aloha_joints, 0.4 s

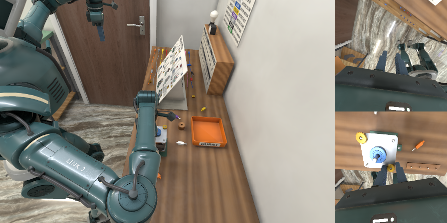R joints 82 59 -88 123 -96 88 78, 374 -219 119, 0 1 -100, -24 -97 -1, 25. L joints 121 68 -93 116 -68 107 35, 360 300 324, 1 -1 -100, -27 -96 0, 23. Torso joints 439. Base. Camera 221 -582 687, 37 58 -72, 87 -48 7
[2.120, 1.189, -1.630, 2.023, -1.182, 1.870, 0.615, 0.21, 1.424, 1.022, -1.533, 2.148, -1.679, 1.533, 1.364, 0.22, 0.439, 0.000, 0.000, 0.000]

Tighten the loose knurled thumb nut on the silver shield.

[2.131, 1.181, -1.623, 2.010, -1.170, 1.884, 0.615, 0.21, 1.492, 1.024, -1.587, 2.153, -1.649, 1.519, 0.475, 0.22, 0.433, 0.000, 0.000, 0.000]
